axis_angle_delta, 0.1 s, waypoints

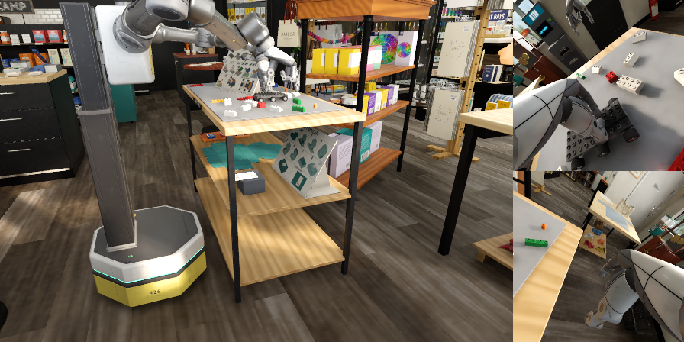R 559 -429 992, 0 0 -100, 97 -26 0, 55, tips 11 2 134, 16 100 136, 7 47 80, -11 44 71. L 655 35 909, 1 -1 -100, -5 100 -1, 0, tips 18 -39 122, 19 -61 123, 7 -47 80, -11 -43 72. Base. Camera 85 -1538 1167, 29 88 -38, 95 -32 -2

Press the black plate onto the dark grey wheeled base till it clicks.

right position: 0.0 0.0 0.0; rotation: 0.68 -0.01 -0.73 0.3; gripper: 5.4; thumb: -0.1 -0.1 0.0; index: 0.0 0.1 0.0; middle: 0.0 0.0 -0.1; ring: 0.0 0.0 0.0
left position: 0.0 0.0 -0.8; rotation: -1.00 0.00 0.01 0.5; gripper: 0.0; thumb: 0.0 -0.7 -0.2; index: 0.1 0.7 -0.3; middle: 0.0 0.0 -0.4; ring: 0.0 0.0 -0.3
base: 0.0 -0.1 0.0
